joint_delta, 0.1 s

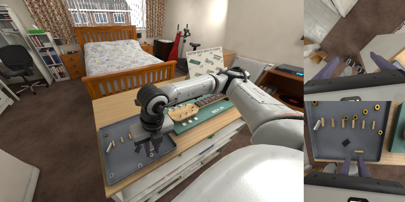R joints 85 47 -85 133 -91 93 96, 315 -158 49, 0 0 -100, -17 -99 0, 25. L joints 121 59 -103 99 -72 101 -92, 440 322 202, 0 0 -100, 74 -68 0, 128. Torso joints 365. Base. Camera 143 -46 466, 66 -42 -62, -54 -84 0

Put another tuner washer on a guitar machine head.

R492500489500485489499500 L499501500501500499500500 B500500500
